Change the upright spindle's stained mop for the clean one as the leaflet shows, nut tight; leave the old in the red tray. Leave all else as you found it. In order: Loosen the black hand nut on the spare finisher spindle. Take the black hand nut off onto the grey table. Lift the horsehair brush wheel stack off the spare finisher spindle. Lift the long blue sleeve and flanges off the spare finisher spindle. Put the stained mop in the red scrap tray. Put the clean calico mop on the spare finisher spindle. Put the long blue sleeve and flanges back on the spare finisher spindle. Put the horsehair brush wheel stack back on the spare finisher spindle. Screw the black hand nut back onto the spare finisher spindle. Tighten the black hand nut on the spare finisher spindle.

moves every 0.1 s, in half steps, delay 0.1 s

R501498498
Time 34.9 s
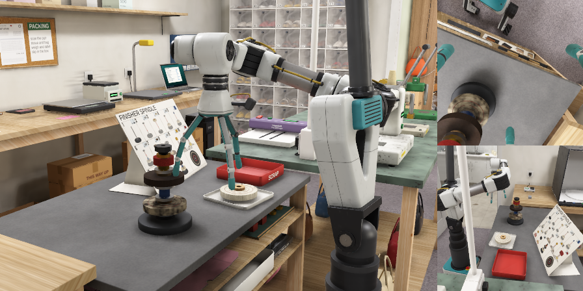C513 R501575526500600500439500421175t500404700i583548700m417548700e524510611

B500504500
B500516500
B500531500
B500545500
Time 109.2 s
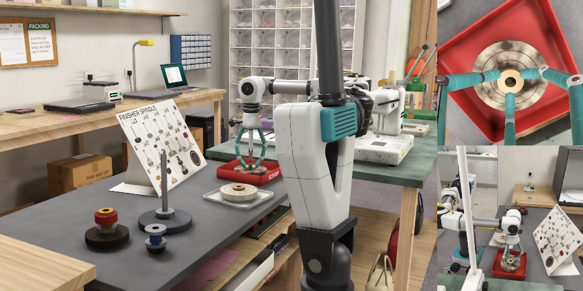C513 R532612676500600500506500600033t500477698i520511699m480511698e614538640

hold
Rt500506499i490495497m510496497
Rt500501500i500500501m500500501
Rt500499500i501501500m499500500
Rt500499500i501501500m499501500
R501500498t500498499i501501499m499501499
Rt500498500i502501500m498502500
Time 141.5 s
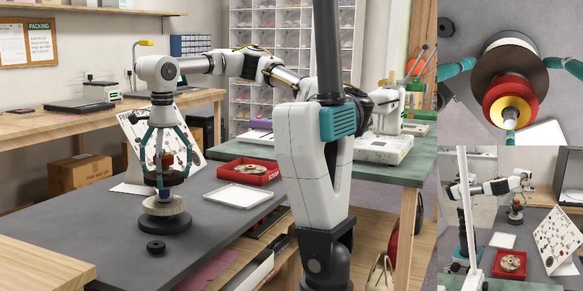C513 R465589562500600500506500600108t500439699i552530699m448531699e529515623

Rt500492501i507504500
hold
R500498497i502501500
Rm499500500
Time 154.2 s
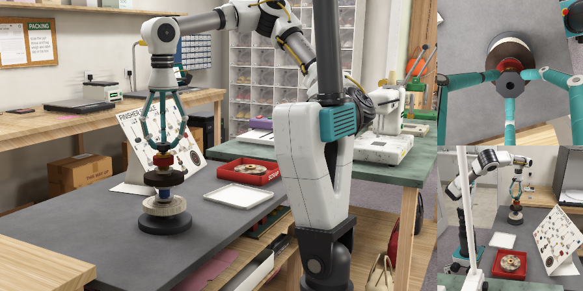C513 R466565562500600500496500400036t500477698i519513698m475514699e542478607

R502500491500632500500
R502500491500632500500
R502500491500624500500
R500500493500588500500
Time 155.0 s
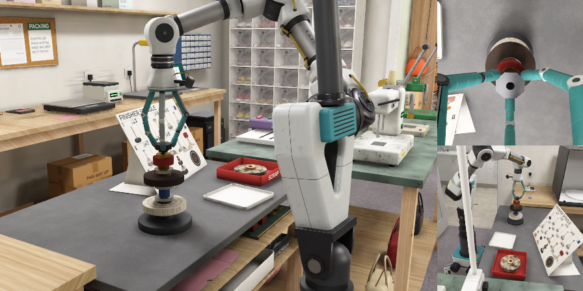C513 R466565561500600500415500448036t500478698i519513698m475514699e545468597

Rt499508498i483497495m526488491
Rt499504499i491499498m513494496
R500500497500498500500t500500501i499500500m500500501
R498500496500496500500t500499500i501501500m499500500
R497500498t500498500i501501500m499500500
R496498499500494500500t500498500i502501500m499501500
R496498499500492500500t500498500i502502500m498502500
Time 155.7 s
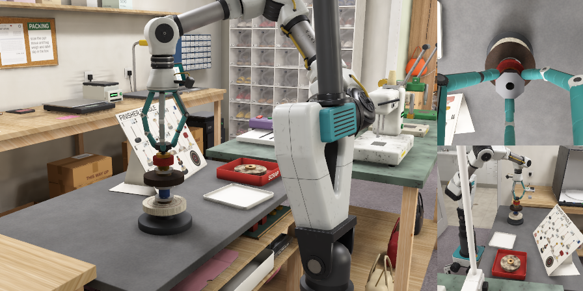C513 R466565561500600500416500446041t500475699i521514699m473515699e545469598

R496498499500468500500t500493500i506503500m497502500
R497498498500426500500t500492500i506502501m499501500
R497498498500388500500
R498498499500368500500t500498501e485544544
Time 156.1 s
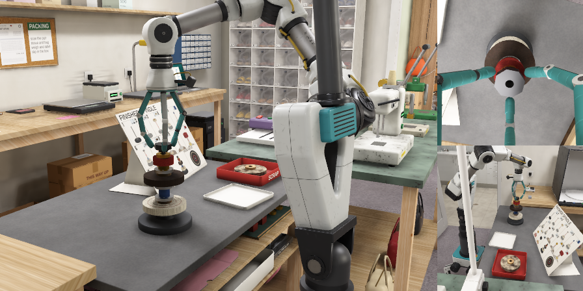C513 R465565561500600500440500420053t500467699i527516699m471517699e543473602

R498498499502362501500t500500501i501500500
R500498497502360501500
R501498496502360501500t500501500
R501500498501360498500
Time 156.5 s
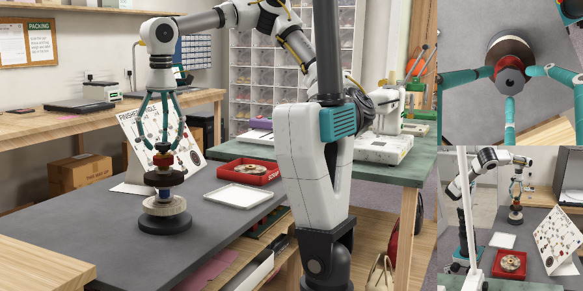C513 R465565561500600500518500402053t500467700i528516699m471517699e540480609

R501500498501360498500e483544530
R500500497500360500500
R501498496500360500500
R501500496500360500500
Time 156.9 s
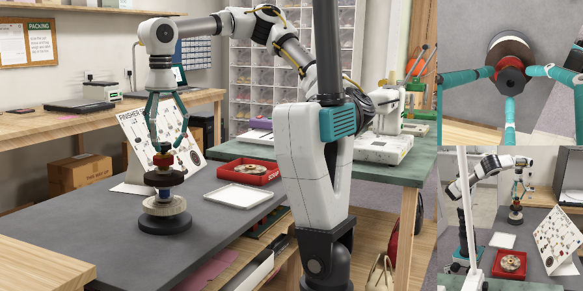C513 R465565561500600500585500447053t500467700i528516699m471517699e538488613

R500500497502360501500e486542522
R500500497502360501500
R501498496502358501500
R502498497500358500500
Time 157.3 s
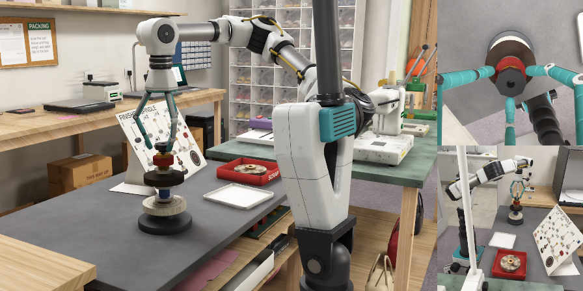C513 R465565561500600500596500527053t500467700i528516699m471517699e535495617

R500498497500360500500e488538516
R501498498500360500500
R500498497500360500500
R501500496500360500500
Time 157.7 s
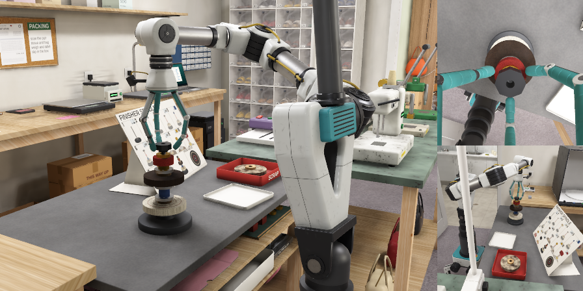C513 R465565561500600500545501589053t500467700i528516699m471517699e533501619

R500500497502360501500e487534508
R501500496502360501500
R502498497502358501500
R501498496501358498500e490530507
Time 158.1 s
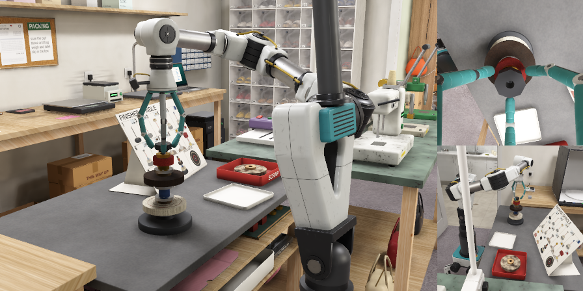C513 R465566561499600500464500593053t500467700i528516699m471517699e530507620

R501500498501358498500
R500498497501360498500
R500500497500360500500e489530504
R500498497500360500500
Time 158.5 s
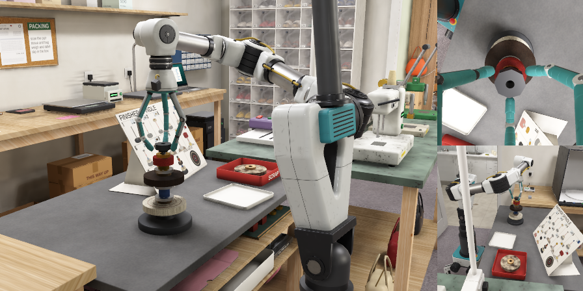C513 R465566562500600500407500536053t500467700i528516699m471517699e528512621

R501498496500378500500
R501500496502408501500
R500500497500438500500
R500498497500454500500
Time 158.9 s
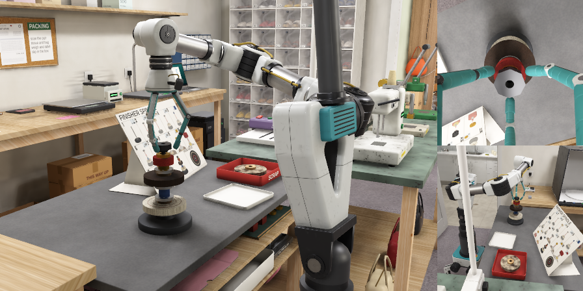C513 R465566561500600500403500476053t500467700i528516699m471517699e527515621

R501498496500458500500
R501498496502460501500
R502498494503458500500e475554497
R502498497501468498500e465592497
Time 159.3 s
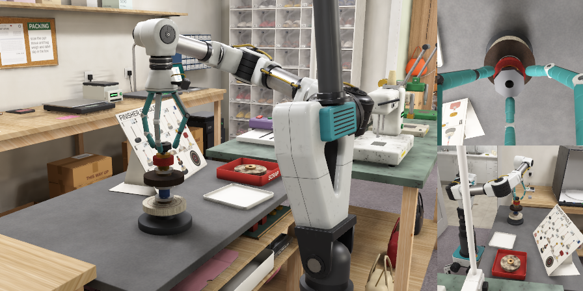C513 R465566561500600500412500453053t500467700i528516699m471517699e526518621

R498500499500482500500
R499500502500494500500
hold
hold
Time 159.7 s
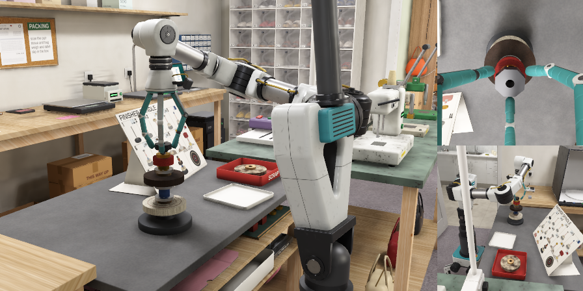C513 R465566561500600500416500446053t500467700i528516699m471517699e522527621

R500498497
Rt500503500i498499500m502499500
Rt500509500i493496500m507496500e497514500
R501498496t500512500i490494500m510494500
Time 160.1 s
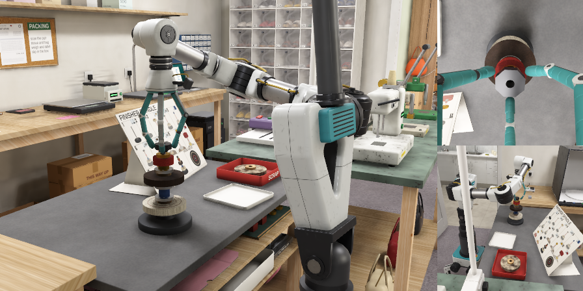C513 R465566562500600500416500446047t500471700i526515699m474515699e522528620

Rt500502499i497498499m503498499
R500498497500506500500t500506497i493496497m506496497
R499500494500542500500t500513495i485491494m514492494e520458507
R501498496500584500500t500515496i483490495m516491495e540408510
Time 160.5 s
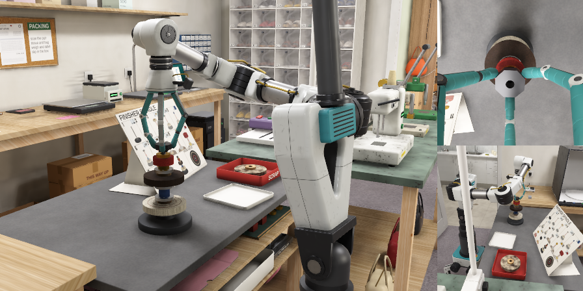C513 R465566561500600500413500451038t500474699i522512698m478512698e522527620

R501496496500616500500t500516496i481491494m517490495e550384507
R501496496500630500500
R500496497500632500500m517489494
R500498497500634500500t500514496e517468500
